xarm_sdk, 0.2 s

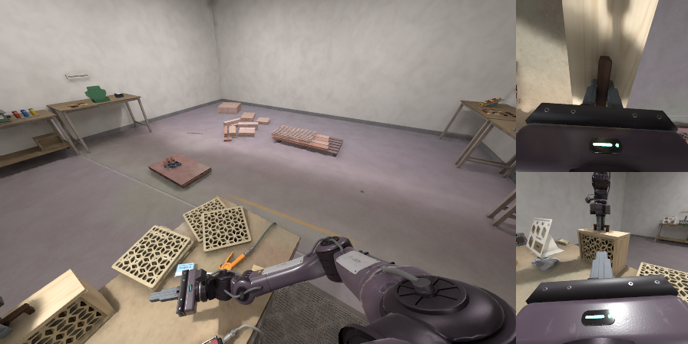R 463 128 226, 31 95 5, 94 -32 9, 0. L 576 488 225, 1 0 -100, 86 50 0, 17. Base. Camera 131 -43 829, 72 -39 -57, -48 -88 0
right.set_servo_cartesian([463.2, 127.8, 225.7, 63.1, -84.1, -171.7])
right.set_gripper_position(0)
left.set_servo_cartesian([576.3, 488.4, 225.4, 179.8, 0.3, 120.3])
left.set_gripper_position(135)
base.move(0.0, 0.0, 0.0)

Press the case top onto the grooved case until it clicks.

right.set_servo_cartesian([464.3, 128.6, 225.2, 63.7, -84.2, -172.2])
left.set_servo_cartesian([574.9, 488.6, 211.0, 180.1, 0.1, 120.2])
left.set_gripper_position(0)
base.move(0.0, -0.1, 0.0)
